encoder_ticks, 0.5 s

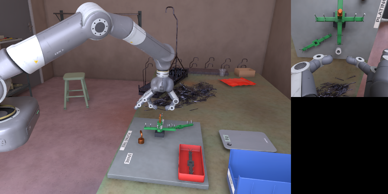R joints -9 57 23 66 -42 73 -145, 706 253 105, -1 0 -100, -93 37 1, 37, tips 0 -31 158, 30 125 157, 0 29 160, -30 124 157. Torso joints 672. Base. Camera 384 -762 574, 22 91 -36, 97 -23 1
1948,2695,2313,2799,1568,2877,393,37,0,-31,158,30,125,157,0,29,160,-30,124,157,672,0,0,2048

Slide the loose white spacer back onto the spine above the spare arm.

1936,2742,2308,2781,1568,2834,419,37,0,-31,157,30,125,157,0,29,160,-30,124,157,672,0,0,2048
